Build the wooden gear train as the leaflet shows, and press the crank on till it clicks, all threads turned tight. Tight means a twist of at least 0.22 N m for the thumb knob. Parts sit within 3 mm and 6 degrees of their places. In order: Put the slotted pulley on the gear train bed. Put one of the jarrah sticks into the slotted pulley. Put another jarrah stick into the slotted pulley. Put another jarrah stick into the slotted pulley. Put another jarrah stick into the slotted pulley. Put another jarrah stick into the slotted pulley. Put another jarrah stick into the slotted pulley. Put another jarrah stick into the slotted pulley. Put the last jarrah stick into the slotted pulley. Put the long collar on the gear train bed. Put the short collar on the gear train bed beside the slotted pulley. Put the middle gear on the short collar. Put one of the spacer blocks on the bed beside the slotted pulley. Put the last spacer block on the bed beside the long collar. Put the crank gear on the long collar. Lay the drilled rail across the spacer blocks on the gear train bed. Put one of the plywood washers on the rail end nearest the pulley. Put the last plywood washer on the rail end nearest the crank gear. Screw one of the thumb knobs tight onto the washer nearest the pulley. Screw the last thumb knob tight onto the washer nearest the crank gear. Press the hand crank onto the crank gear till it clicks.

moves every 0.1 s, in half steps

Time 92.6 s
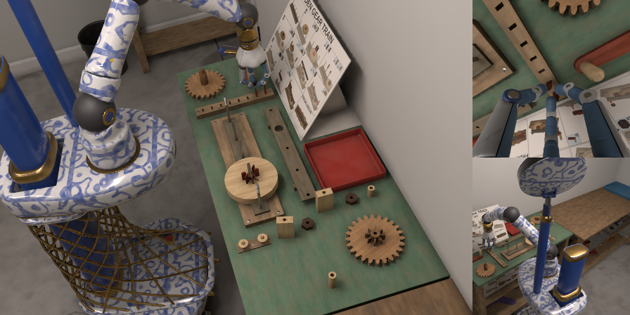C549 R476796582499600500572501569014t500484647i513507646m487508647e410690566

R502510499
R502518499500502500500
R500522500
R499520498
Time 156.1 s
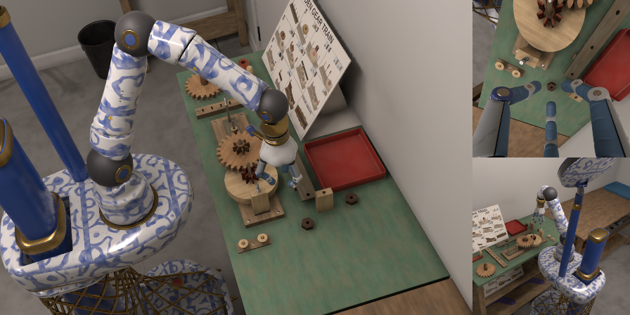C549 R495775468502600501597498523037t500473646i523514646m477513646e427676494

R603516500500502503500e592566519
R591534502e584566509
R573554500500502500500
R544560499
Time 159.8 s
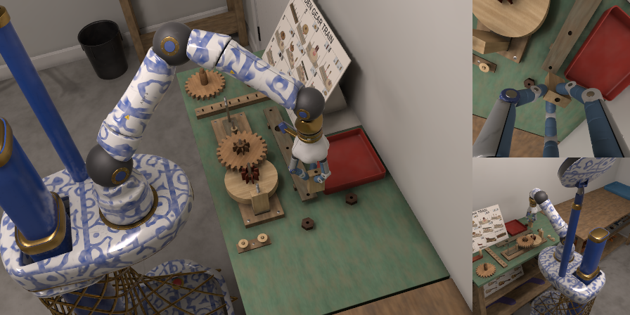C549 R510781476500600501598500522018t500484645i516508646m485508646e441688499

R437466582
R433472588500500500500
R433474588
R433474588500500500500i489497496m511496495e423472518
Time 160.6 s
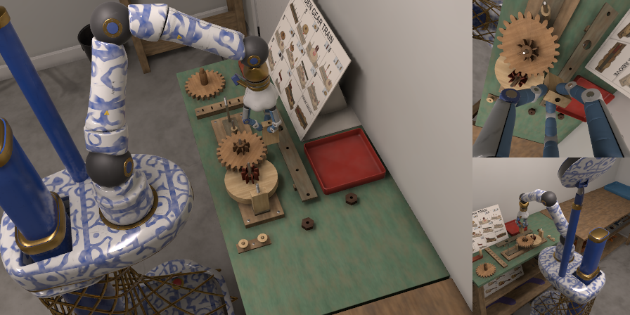C549 R482770512502600500597498522018t500484645i516509646m485508646e409674505

R433474588e443486498
R434476585e447490500
R434476585e452492496
R433474588502500499500t500504498m512497494e456494495
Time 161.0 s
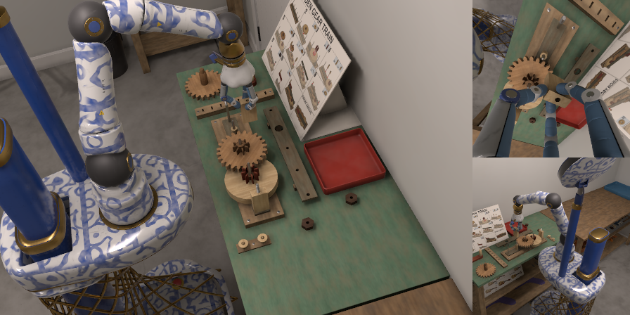C549 R470765528502600500597498522018t500484645i516509646m485508646e398671504

R435474586e460498500
R434474585e464500505
R437478582i488497495
R451492564
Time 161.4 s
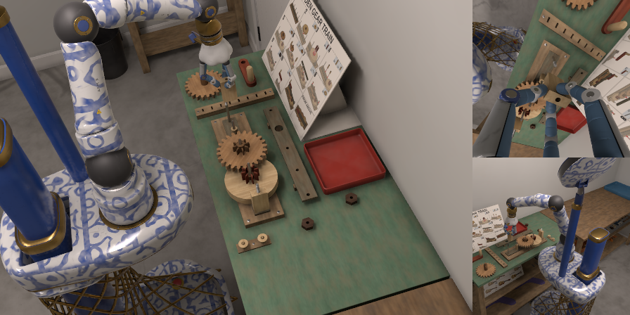C549 R457760546503600500597497522018t500484645i516509646m485508646e390671505

R468506541
R484506519
R495502506t500504499i488496494
hold
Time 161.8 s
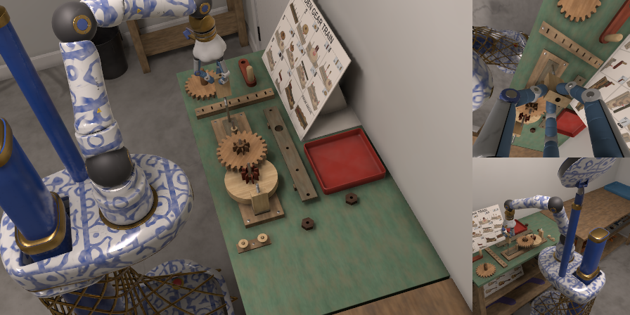C549 R452761552503600500597497522018t500484645i516509646m485508646e388672506

hold
hold
hold
R500500497
Ri488497494
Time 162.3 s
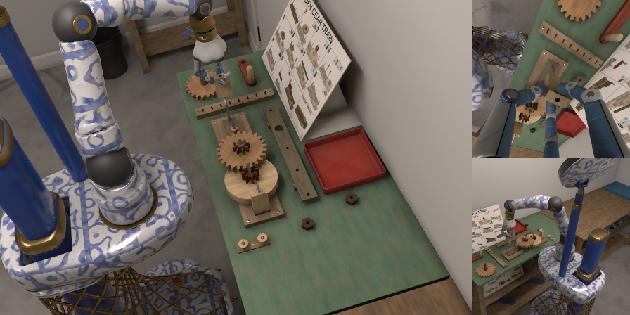C549 R452761551503600500597497522018t500484646i516509646m485508646e388672506

hold
hold
R500506500501498502500
R500510500502498503500
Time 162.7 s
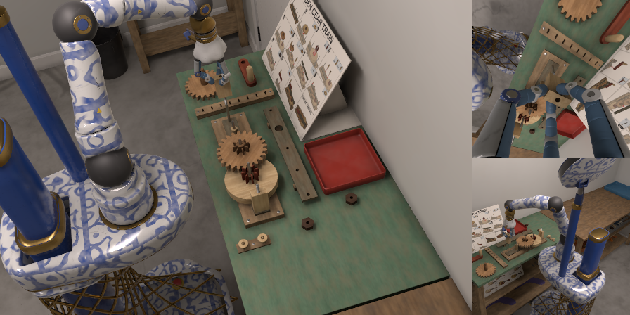C549 R452762551502600501597498523018t500485646i516509646m485509646e388672506

R500512500
R500510500
R500510500
R500510500i488497495
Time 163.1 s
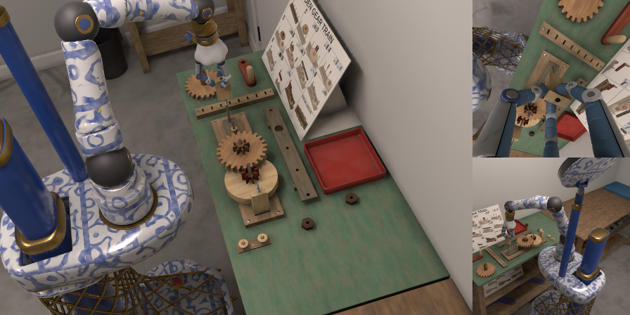C549 R452764551501600502597498523018t500485646i516509646m485509646e389672507

hold
Rt500503499
hold
hold
R500520500t500503498
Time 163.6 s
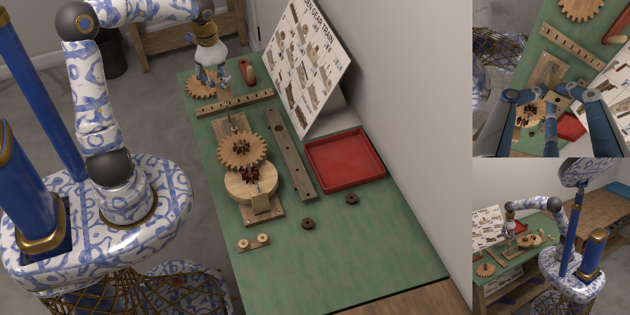C549 R452765551501600501597498523018t500484646i516509646m485509646e389673508

R500542500
R500552500498500501500
R499552498t500503499e502518529
R500554497m512497495
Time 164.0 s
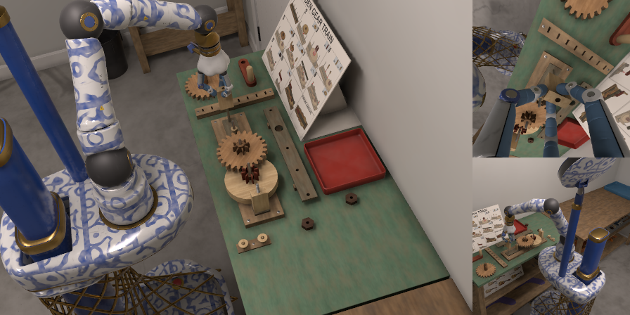C549 R452774551501600501597499523018t500484645i516509646m485508646e390676513

R500554500
R500552500
R500550500m513497494
R499540498
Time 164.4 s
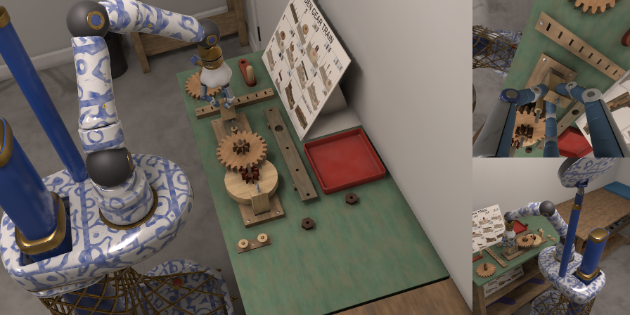C549 R452786551501600500597499523018t500484646i516509646m485509646e392679518

R500528500
R500514500
hold
Rm512497495
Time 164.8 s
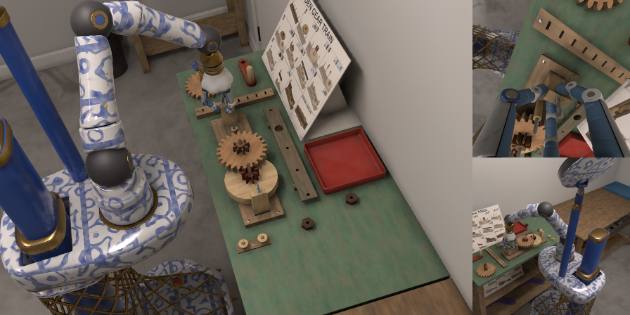C549 R452790551501600501597499523018t500484646i516509646m485509646e393681520

hold
R500500500500498500500t500502499i491498496m509498496
Rt500501500i497499499m503499499
Rt500499500i501500500m499500500
Rt500499500i501501500m499501500
Rt500498500i501501500m499501500
Rt500497500i502502500m498502500
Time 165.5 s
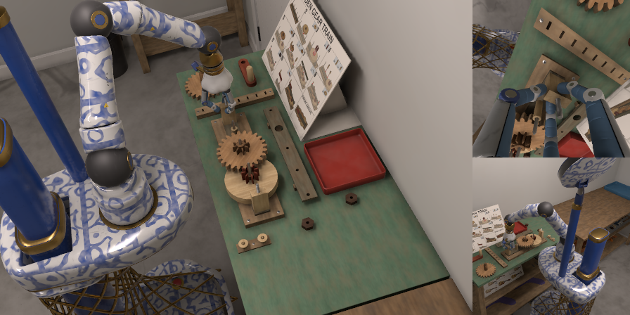C549 R452790551501600501597499524021t500483646i518510646m483509646e393680520

Rt500494500i504503500m496503500
Rt500494500
hold
Rt500498501
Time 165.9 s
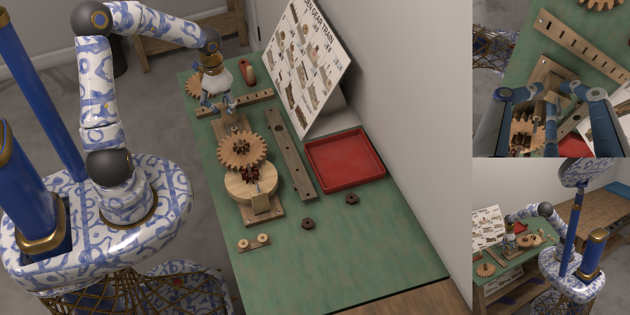C549 R452790551501600501597499524031t500477646i521512646m480512646e393680520

Rt500499501
hold
Ri500500501
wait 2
R500468500
R500438503t500499500i501500500m498501501e484482475
R493424518
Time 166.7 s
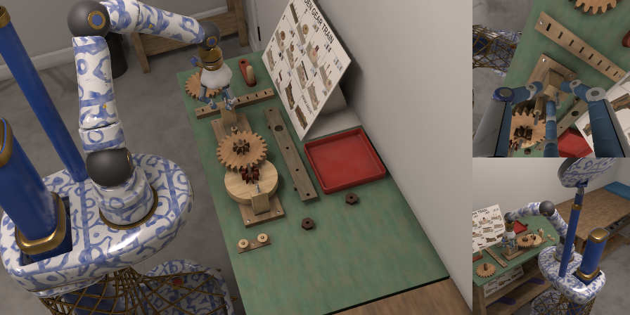C549 R452785551501600501597499524033t500475647i522513647m479512646e391678517

R486434541
R474464572498502501500
R465496594498504501500
R460514607
